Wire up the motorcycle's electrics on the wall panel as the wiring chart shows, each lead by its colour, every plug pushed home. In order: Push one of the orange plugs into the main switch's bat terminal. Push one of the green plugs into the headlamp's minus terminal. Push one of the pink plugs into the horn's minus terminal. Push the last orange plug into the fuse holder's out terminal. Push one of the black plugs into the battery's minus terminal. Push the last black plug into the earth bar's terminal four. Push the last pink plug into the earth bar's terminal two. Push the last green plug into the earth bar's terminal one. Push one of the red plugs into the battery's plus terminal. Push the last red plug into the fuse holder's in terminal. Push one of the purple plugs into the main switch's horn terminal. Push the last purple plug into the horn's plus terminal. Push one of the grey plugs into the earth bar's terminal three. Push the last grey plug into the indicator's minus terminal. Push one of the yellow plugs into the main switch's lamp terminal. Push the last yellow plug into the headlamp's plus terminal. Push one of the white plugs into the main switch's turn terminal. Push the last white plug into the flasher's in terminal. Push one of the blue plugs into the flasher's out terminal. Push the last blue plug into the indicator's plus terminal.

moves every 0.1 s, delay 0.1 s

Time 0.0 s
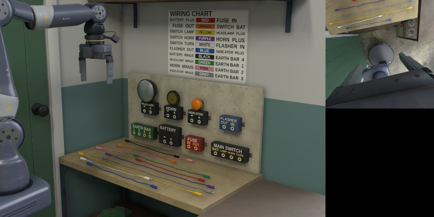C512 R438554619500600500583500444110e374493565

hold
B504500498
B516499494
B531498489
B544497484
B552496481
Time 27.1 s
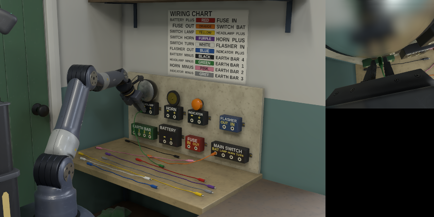C512 R472611757542577549576500435022e421554649

hold
hold
hold
R501498498
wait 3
R492492490
R483485480
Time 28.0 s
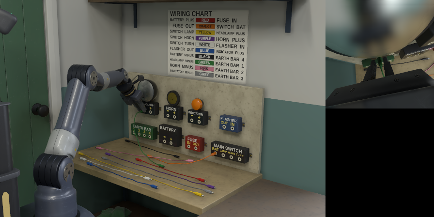C512 R472610757542577548576500435022e421554649

R475487469501503500500
R470496462500507500500
R471503456500509499500
R478508454500510499506
R500512456501511499500
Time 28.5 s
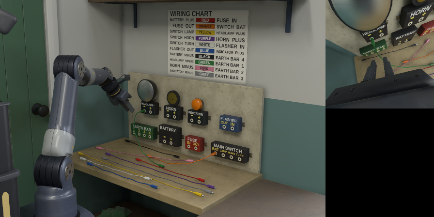C512 R458608738548576545569499427022e413544633

R525515462500511499500
R541516470500511500500
R547515477500511500500
R549514480500511499500
R550514480501511498500
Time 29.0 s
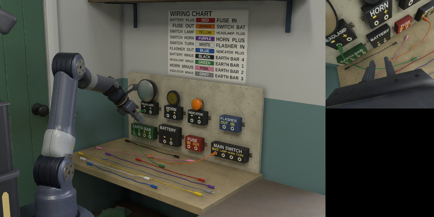C512 R475616721557575534552499415028e414541626

R550514479501510498500
R550514479500510499500
R549513480500511499500
R548515481501511498500
R545520482501510498500
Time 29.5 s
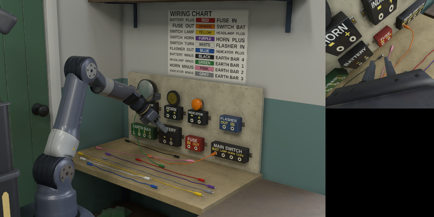C512 R502624710564573523534499406028e424544631

R542527484501510499500
R530536490501510499500
R519541495500510498500
R510535498500508498500
R504524499501505499500
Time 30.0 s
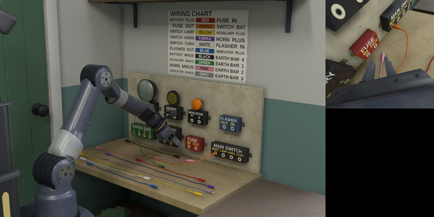C512 R519642704569571511516499401028e436553640

R501512499
R501504500
hold
R500499499
hold
hold
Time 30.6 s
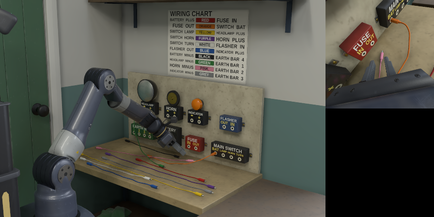C512 R520647705570571509513500401028e438557644

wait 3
R499500500
hold
R499499499
hold
hold
R503504499500506497500
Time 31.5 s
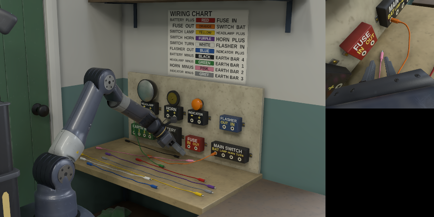C512 R520647705570571509513500401028e438557644

R507509499500511495500
R508512499500512494500
R509511498500511495500
R510510498500507497500
R511510498
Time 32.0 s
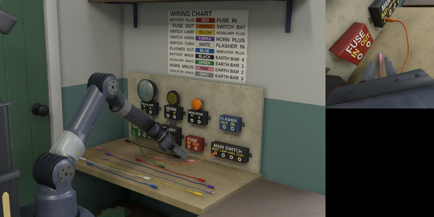C512 R523652704576565497496500400028e441563650

R509508498
R505504499
R502501499
hold
hold
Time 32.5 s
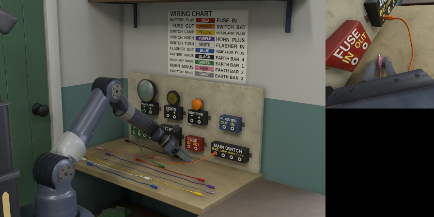C512 R527656704577564495494500400028e444567652

R500499499500500500472
hold
hold
hold
hold
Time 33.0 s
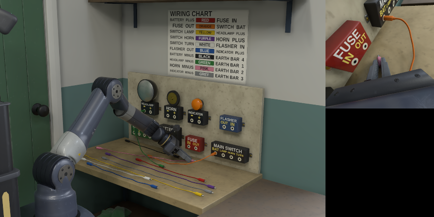C512 R528656704576564495494500400011e444567652

hold
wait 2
R494486499500499500500
R488472499500497500500
R484464498500490500500
R482462498500484500500
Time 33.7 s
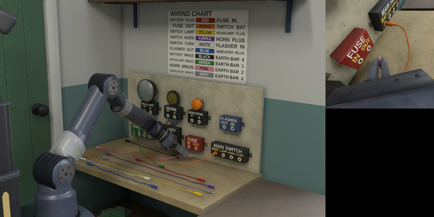C512 R524648704577564498498499400011e441563650

R481460498500482500500
R479460500500481500500
R477463505500481501500
R474465510500481500500
R473470515501481500500
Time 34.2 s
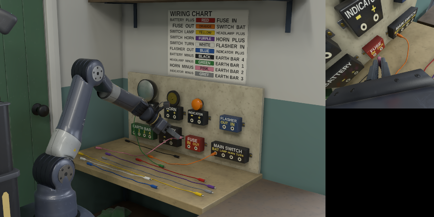C512 R512627705572564525533499406011e429547633

R471472520501481500500
R472476523500481500500
R472478526500481500500
R475481529500481500500
R481484530500482500500
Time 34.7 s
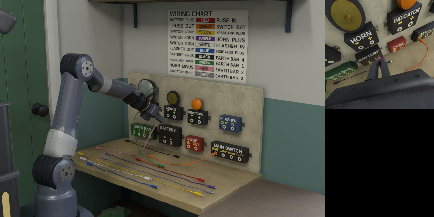C512 R496613719557564551567500425011e421541624

R495492525500487501500
R507499518500493501500
R509501510
hold
hold
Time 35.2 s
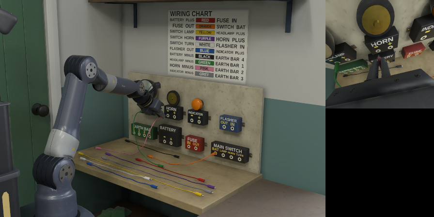C512 R496611728550565558576500435011e424544628

hold
R500500499
hold
hold
hold
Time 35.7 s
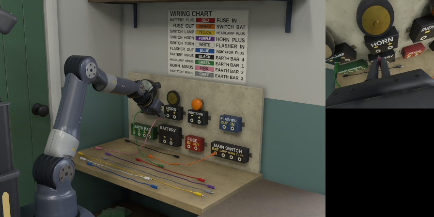C512 R496611728550565558576500435011e424544628

hold
hold
hold
hold
hold
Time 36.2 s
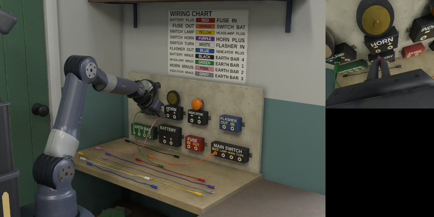C512 R496611728550565558576500435011e424544628

R503499502
R507500506500500499500
R508500507
R507499507
R508499508
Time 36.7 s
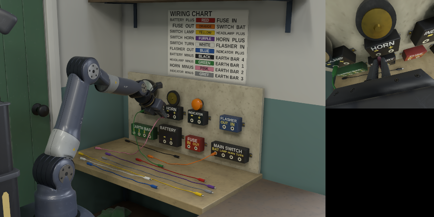C512 R499611731550565557576499435011e426545631

R509499511
R508499510
hold
hold
R502499502
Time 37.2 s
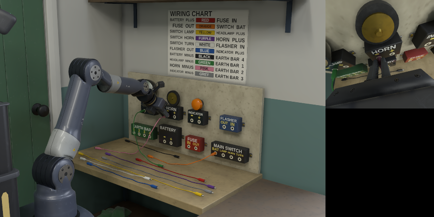C512 R500611733550566556576499435011e428547633

R499499498
R498499498
hold
R499499498
hold
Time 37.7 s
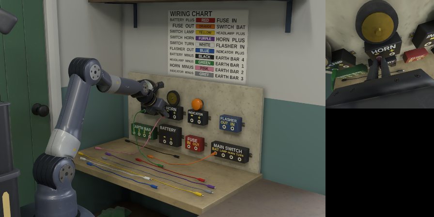C512 R500611733550564558576499435011e427546632

R499499498500500500511
hold
hold
hold
hold
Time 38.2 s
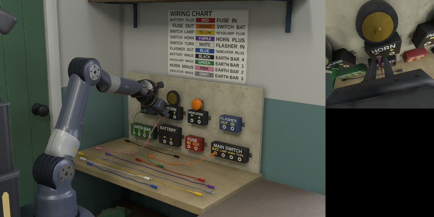C512 R500611732550564558576499435022e427546632

hold
R493492491
R486485483500499500500
R481487478500495500500
R480493477499490500500
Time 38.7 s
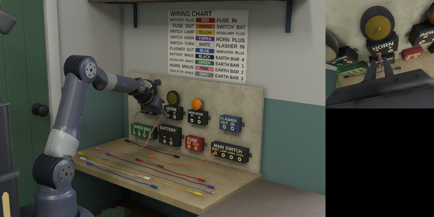C512 R496608728549564559577499436022e424543628

R481499477499486501500
R481502478499484501500
R480504478499483500500
R480505478498482500500
R483509478498482500500
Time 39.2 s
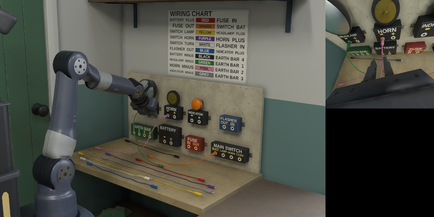C512 R485608716531566569591499460022e418538615

R485513480499482500500
R488518482499482500500
R492522484499482500500
R497525488499482500500
R500526491499482500500
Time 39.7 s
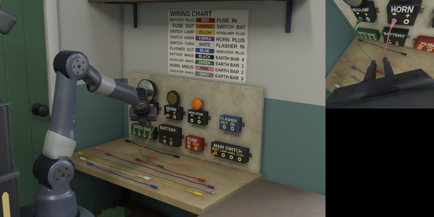C512 R478617706507567574600498492022e419538611

R503528494498482500500
R504528496498482500500
R505528498499482500500
R506527500499483500500
R507526504499483500500
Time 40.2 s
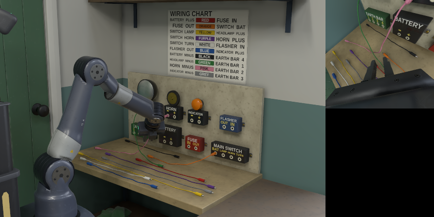C512 R480633704482569570596499527022e434544620

R507525508499482500500
R508522513499483500500
R509518517499483500500
R508514517499485500500
R507511514499488500500
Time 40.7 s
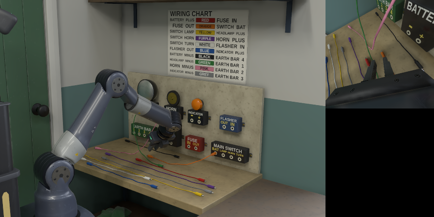C512 R485645710460570559583500556022e451557631

R503506508499493500500
R500501503
R499499500
hold
hold
R497508504501495500500
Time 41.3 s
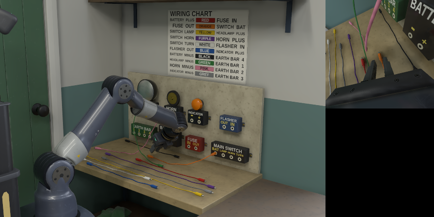C512 R486647714455571554577501563022e455563637

R493517509501491500500
R491519511500493500500
R491513509
R494508505
R496504503
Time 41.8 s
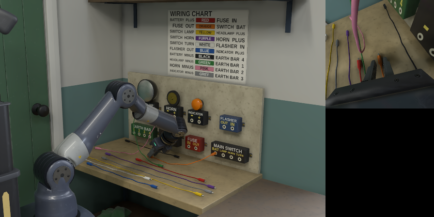C512 R483655718450570550571500570022e458569642

hold
hold
R500499499500500500478
hold
hold
